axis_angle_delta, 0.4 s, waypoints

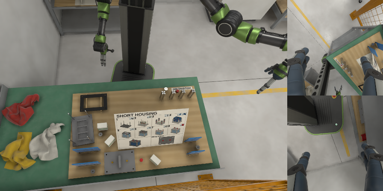R 128 -221 762, 0 0 -100, 100 0 0, 126, tips 0 -75 146, 12 74 147, -12 74 147. L 462 772 1257, -5 -5 -100, 90 -44 -3, 126, tips 0 75 145, 12 -74 147, -12 -74 147. Base. Camera 1027 145 2075, -42 0 -91, -14 99 7

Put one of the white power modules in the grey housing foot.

right thumb: 0.0 0.0 0.0; index: 0.0 0.0 0.0; middle: 0.0 0.0 0.0
left position: 0.1 0.0 0.0; rotation: 0.26 0.94 -0.22 0.1
base: 0.5 0.8 -7.8
